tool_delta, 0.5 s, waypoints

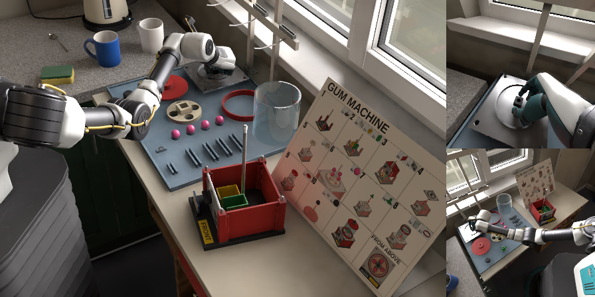R -22 929 1429, -22 88 42, 89 0 46, 16, tips 15 25 125, 15 69 126, 6 43 74, -10 40 66, -22 39 60. Base. Camera 969, 0 66 75, 100 0 0

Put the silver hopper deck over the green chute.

R500500500500499500488t500507500i501489500m500500501l500500499 B500500500
